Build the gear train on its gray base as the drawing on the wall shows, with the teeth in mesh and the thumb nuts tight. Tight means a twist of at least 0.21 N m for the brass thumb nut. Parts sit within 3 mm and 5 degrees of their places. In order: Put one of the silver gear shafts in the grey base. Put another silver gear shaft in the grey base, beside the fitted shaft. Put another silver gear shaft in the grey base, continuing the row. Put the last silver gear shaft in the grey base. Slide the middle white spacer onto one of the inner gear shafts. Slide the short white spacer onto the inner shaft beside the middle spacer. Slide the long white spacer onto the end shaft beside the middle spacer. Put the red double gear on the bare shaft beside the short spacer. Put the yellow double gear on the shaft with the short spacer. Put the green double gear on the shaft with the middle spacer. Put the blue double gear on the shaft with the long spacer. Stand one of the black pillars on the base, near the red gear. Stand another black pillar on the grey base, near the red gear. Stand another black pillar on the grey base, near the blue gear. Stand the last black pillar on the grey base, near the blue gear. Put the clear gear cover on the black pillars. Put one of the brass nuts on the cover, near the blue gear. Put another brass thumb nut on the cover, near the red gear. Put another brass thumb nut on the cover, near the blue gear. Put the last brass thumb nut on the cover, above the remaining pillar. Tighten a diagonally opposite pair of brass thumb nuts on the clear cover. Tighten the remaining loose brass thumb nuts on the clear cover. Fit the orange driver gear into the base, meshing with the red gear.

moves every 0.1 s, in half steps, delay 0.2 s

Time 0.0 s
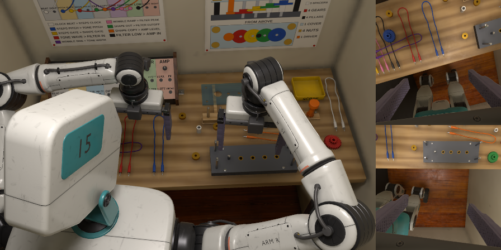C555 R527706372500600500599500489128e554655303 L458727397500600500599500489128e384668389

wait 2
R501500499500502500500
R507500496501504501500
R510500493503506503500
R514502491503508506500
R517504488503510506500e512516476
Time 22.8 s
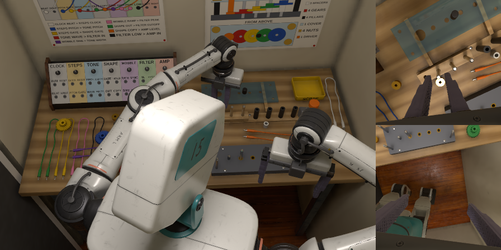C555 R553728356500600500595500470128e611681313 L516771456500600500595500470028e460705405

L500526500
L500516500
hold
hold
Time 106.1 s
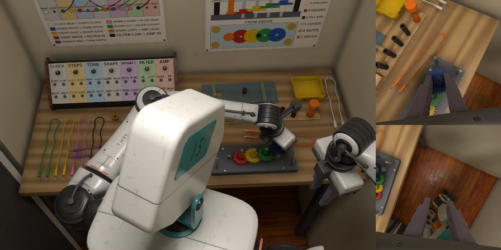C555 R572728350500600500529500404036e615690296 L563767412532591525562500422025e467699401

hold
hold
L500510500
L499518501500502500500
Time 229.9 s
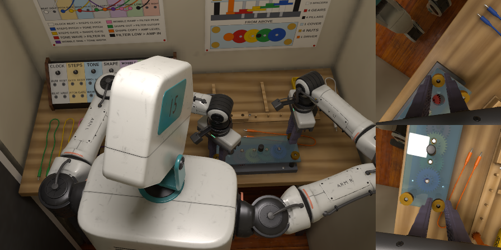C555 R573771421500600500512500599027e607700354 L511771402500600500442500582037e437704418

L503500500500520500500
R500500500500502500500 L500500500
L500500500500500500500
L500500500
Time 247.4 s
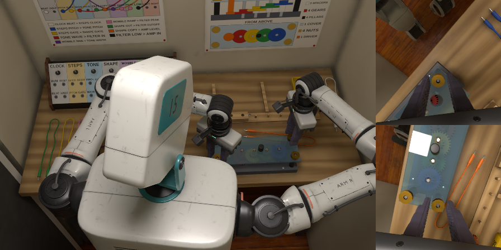C555 R573772421500600500464500593036e607701354 L511772402500600500411500545036e437704418

R500500500500392500500e499496501 L500498500500392500500e497490500
R500500500501394499500 L500498500500392500500
R499500501501394499500 L500500500500394500500
R500500500500392500500 L500502500500394500500e501490499
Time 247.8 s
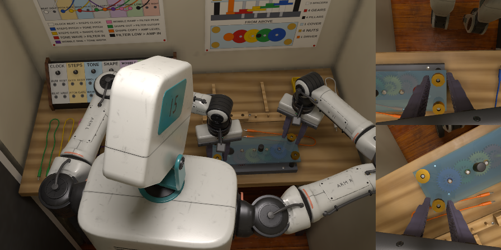C555 R573772421500600500407500537036e607701354 L511772402500600500407500464036e437702418

R500500500499392501500 L500500500499392501500
R500500500500392500500 L500500500499392501500
R500500500500392500500e500498500 L500500500500392500500e503486497
R500500500500392500500 L500500500500392500500
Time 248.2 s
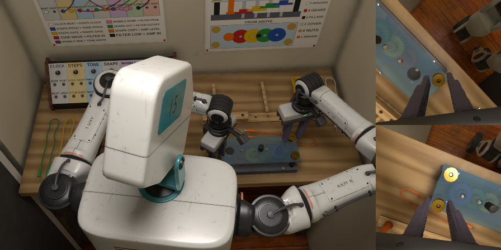C555 R573772421500600500410500456036e607702354 L511772402500600500463500407036e437701418

R500500500500394500500 L499500499500394500500
R500500500500394500500 L500500500500394500500
R500500500500392500500e500498500 L500500500500392500500e500486497
R500500500500392500500 L500500500500392500500
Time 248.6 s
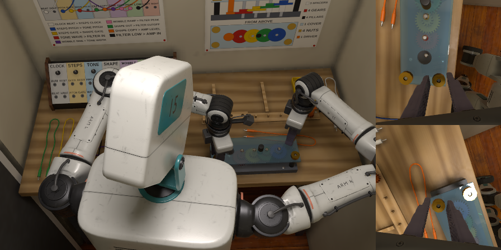C555 R573772421500600500472500404036e607702354 L511772402500600500544500410036e437698417

R500500500500392500500 L500498500500392500500
R500500500500392500500 L500500500499392499500e500484497
R500500500500392500500 L500500500499392499500
R500500500499394499464 L500500500500392500463
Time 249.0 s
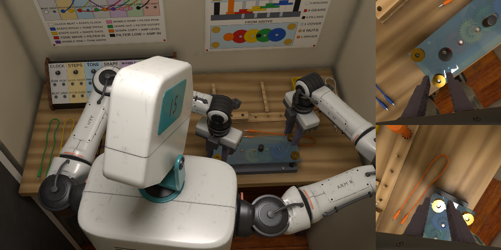C555 R573772421500600500552501415036e607702354 L511772402500600500596500472036e438695416

R500500500499394499500e499496501 L500500500499394501500e504484496
R500500500500400500500 L500500500499402501500
R500500500500438500500 L500500500500438500500
R500500500500480500500
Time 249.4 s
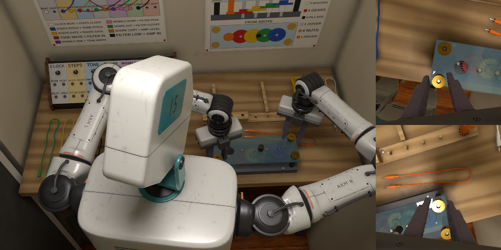C555 R573772421500600500598500479026e607702354 L511772402499600500587501550027e438691416

hold
R500500500500500500500
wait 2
R500500500500542500500 L501500499501542499500
R500502500500586500500 L501500499501586499500
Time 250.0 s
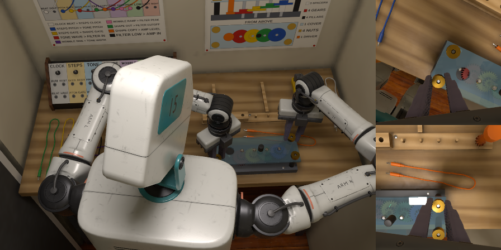C555 R573772421500600500599500488025e607703354 L511772402500600500582500558026e438691416

R500502500500600500500 L501500499500600500500e497512503
R500502500500600500500e499496501 L501500499499600499500
R500502500500600500500 L500500497499600499500
R500502500500600500500 L499500499500600500500
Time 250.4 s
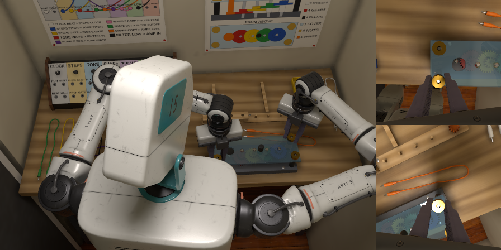C555 R573772421500600500574500433025e607703354 L511772402500600501600500500026e438694416

R500502500500600500500 L499500499500600500500e500512503
R500502500500600500500 L499500499500600500500
R499502501500600500500e499494501 L497500500500600500500
R499502501500600500500 L497500500499600501500
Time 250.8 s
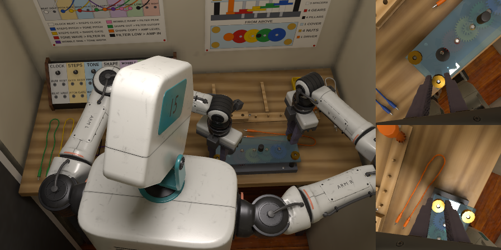C555 R573772421500600500506500400025e607702354 L511772402500600500572500431026e438697417

R499502501500600500500 L497502500499600501500e499508501
R499502501500594500500 L497502500500596500500
R499502501500572500500 L496500502500572500500
R499500501500546500500 L496500502501546501500
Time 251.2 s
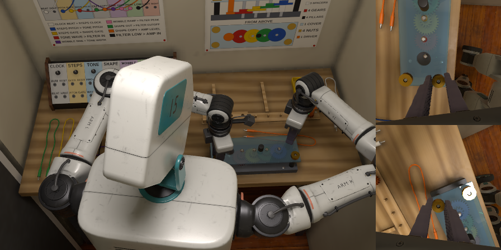C555 R573772421500600500435500424025e607702354 L511772402500600500503500400026e438699417

R500500503500534500500 L496500502501536501500
R500500503500532500500 L496500502501534501500
R500500503500534500500 L496500502500532500500
R500500503500534500500 L497500503500532500500
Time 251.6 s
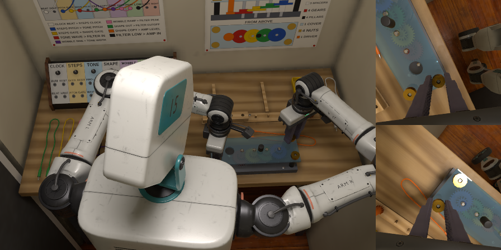C555 R573772421500600500412500452025e607702354 L511772402501600500466500406026e437701418

R500500503500532500500e499494501 L497500503501532501500
R500500503500532500500 L497500503501532501500
R500500503500532500500 L497500503501534501500
R500500503500534500500 L497500503501534501500e497496500
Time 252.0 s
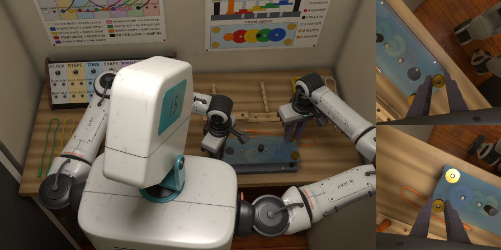C555 R573772420500600500403500477025e607701354 L511772402501600500444500417026e437702418

R500500503500534500500 L497500503500532500500
R500500503500538500500 L497500503500536500500
R500500503500560500500 L497500503501560501500
R500502503500586500500e500494500 L497500503501586501500e500502500
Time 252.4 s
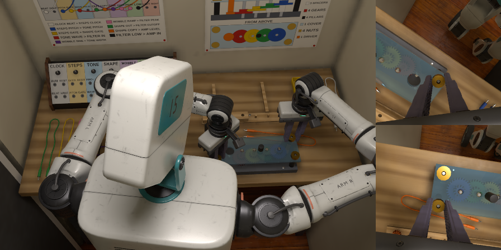C555 R573772420500600500400500503025e607702354 L511772402501600500424500435026e437702418

R500502503501598499500 L499500504500598500500
R500502503501600499500 L499500504500600500500
R501502501500602500500 L499500504501600499500
R500500500500462500500 L501500501500460500500e497494500
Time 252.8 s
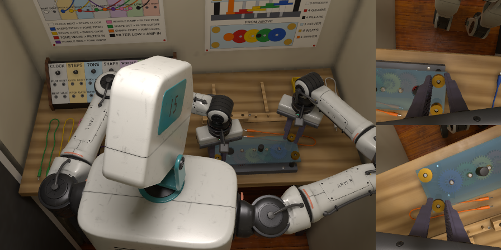C555 R573772421500600500422500563025e607701354 L511772402500600499400500495026e438704418

hold
hold
hold
hold
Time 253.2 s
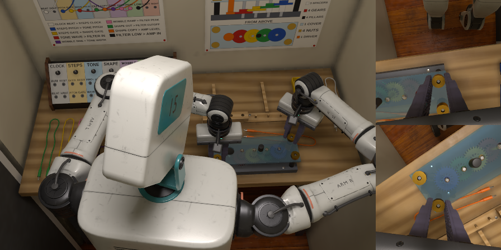C555 R573772421501600500418500557025e607701354 L511772402500600499401500488026e437703418

L500500500501538501500
L500500503501576501500
L501500501500590500500
L501500501500590500500
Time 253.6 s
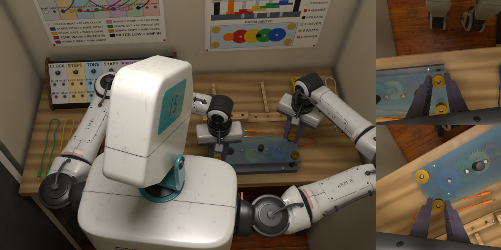C555 R573772421501600500418500557025e607701354 L511772402500600500400500508026e438704418

L501500501501590499500e500500500
L501500501501590499500
L503500500500590500500
L501500499500584500500
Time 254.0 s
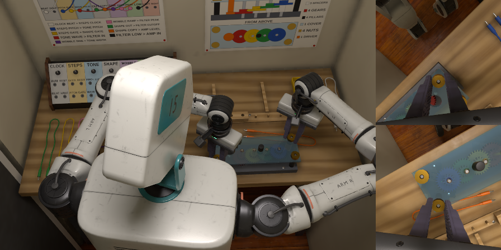C555 R573772421501600500418500557025e607701354 L511772402499600500429499570026e438705418

L501500499499552499500
L501500499499518499500
hold
hold
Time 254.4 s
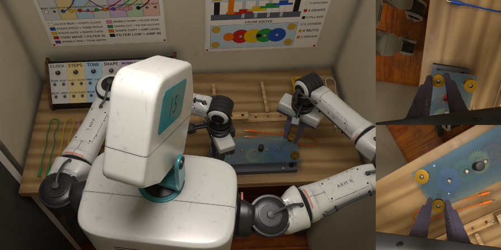C555 R573772421501600500418500557025e607701354 L511772402500600500470500595025e438706418

L501500499500500500511
hold
hold
hold
hold
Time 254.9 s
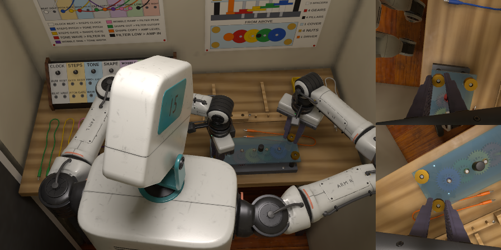C555 R573772421501600500418500557025e607701354 L511772402500600500470500595036e438706418

hold
L499500501500480500500e497490500
L500500500500442500500
L500500500500418500500
L499502499500410500500
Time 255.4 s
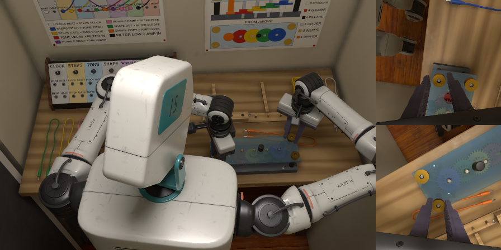C555 R573772421501600500418500557025e607701354 L511772402500600500458500591036e438705418

L500500500500410500500
L500500500500410500500e497492500
L500500500500410500500
L500500500500410500500
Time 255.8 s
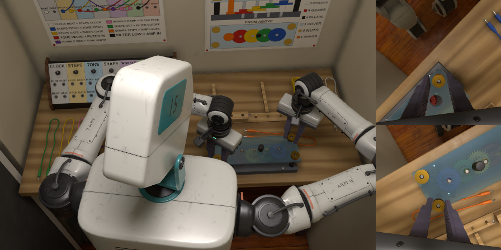C555 R573772421501600500418500557025e607701354 L511772402500600500410500544036e438704418

L500500500500410500500
L500500500500410500500e501488499
L500500500500410500464
L500498500500410500500
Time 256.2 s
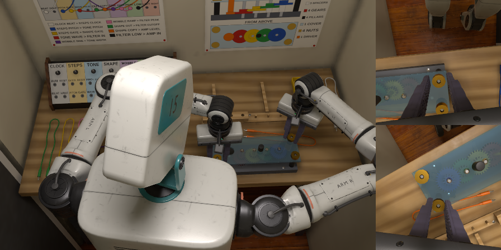C555 R573772421501600500418500557025e607701354 L511773402500600500403500476036e438703418

L499500499499432501500
L499500499500468500500
L500500500500492500500
hold
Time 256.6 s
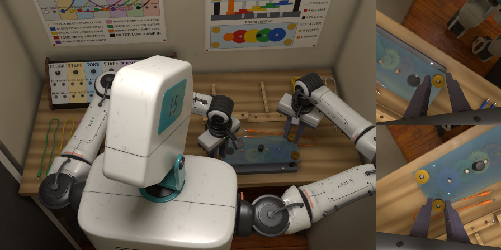C555 R573772421501600500418500557025e607701354 L511772402500600500431500428027e438702418

hold
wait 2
L499500499500538500500
L497500500500578500500
L499500501500592500500e500500500
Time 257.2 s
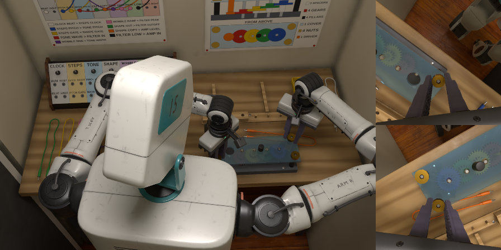C555 R573772421501600500418500557025e607701354 L511772402500600500429500429026e438702418

L501500499500588500500
L501500499500564500500
L500500500500542500500
L500500500500496500500
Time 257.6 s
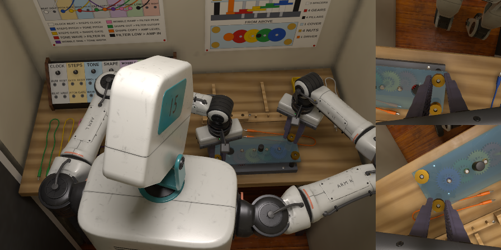C555 R573772421501600500418500557025e607701354 L511772402500600500401500486025e438703418

hold
hold
hold
hold
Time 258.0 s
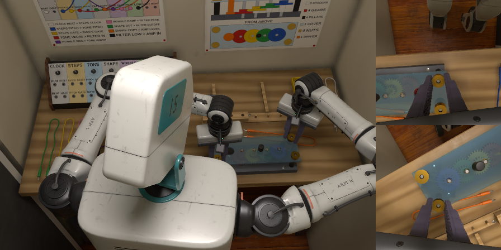C555 R573772421501600500418500557025e607701354 L511772402500600500401500489025e438703418

L500500500500538500500
L500500500501576499500
R500500500 L500500500500500500500
hold
hold
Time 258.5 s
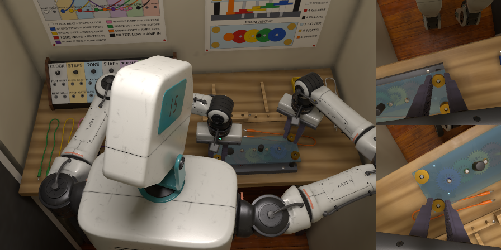C555 R573772421501600500418500557025e607701354 L511772402500600500401500515026e438705418

hold
hold
R500500500500506500500
R500500500500538500500
R500500500500570500500
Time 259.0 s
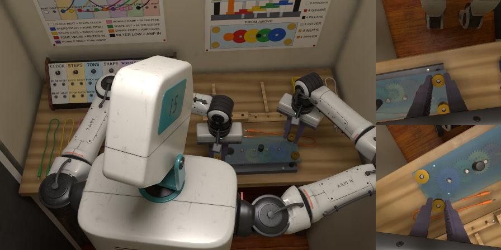C555 R573772421500600500418500557025e607701354 L511772402500600500400500499025e438705418

R500500500500488500500
hold
hold
hold
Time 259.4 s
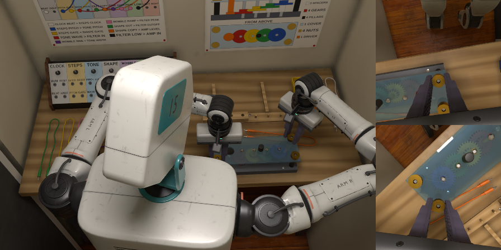C555 R573772421500600500422500563025e607702354 L511772402500600500400500499025e438705418

hold
R500500500500498500511 L500500500500500500511
R500498500 L500500500501494499500
R500484500 L500500500501462499500
R501466501 L500500500500428500500
R506452511500504500500 L500500500500414500500
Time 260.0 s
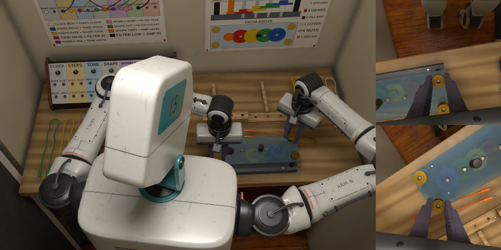C555 R573772421500600500422500562025e607702354 L511772402500600500400500494025e437704418

R515462522500510500516 L499500499500412500500e497492500
R533484547500518500500 L501502501500412500500
R547498566500526500500e481488540 L501500501500412500500
R552506573500530500500 L500498500500412500500
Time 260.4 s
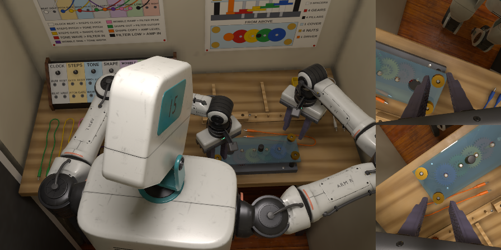C555 R576764425500600500425500567052e606700357 L511772402500600500424500435036e438703418

R553510575500532500500 L499496501500420500500
R553512575501532499500 L500482500499450499500
R553512578501532499500 L499466501499482499500
R550512572501528499500 L481458512500490500500e482472502
